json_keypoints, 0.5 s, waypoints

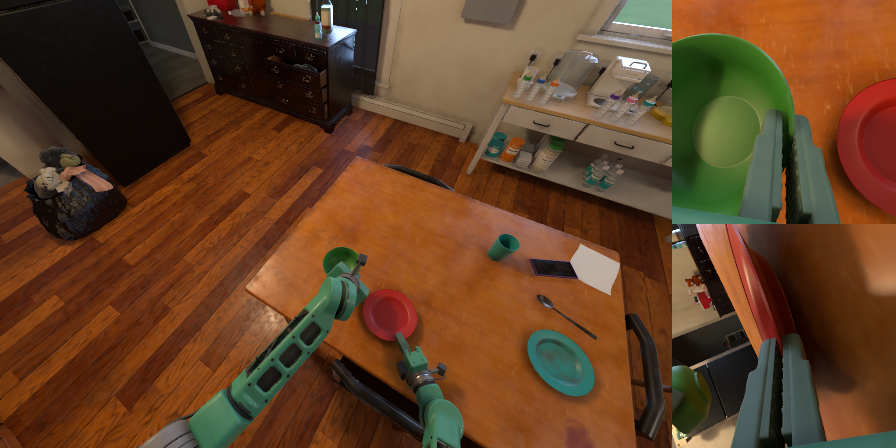R 535 -26 788, 65 64 -41, -29 -29 -91, 3. L 592 163 916, 65 9 -75, -21 -93 -29, 6. Base. Camera 263 38 1639, 51 31 -80, 52 -86 0
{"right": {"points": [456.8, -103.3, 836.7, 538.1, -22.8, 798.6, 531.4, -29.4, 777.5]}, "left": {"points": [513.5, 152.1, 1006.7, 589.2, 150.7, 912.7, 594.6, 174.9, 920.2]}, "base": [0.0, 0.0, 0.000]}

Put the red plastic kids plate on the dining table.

{"right": {"points": [456.9, -103.3, 836.5, 543.8, -17.3, 816.4, 526.0, -34.9, 759.7]}, "left": {"points": [513.7, 152.1, 1007.3, 589.8, 153.0, 914.0, 594.1, 172.2, 919.9]}, "base": [0.0, 0.2, 0.000]}
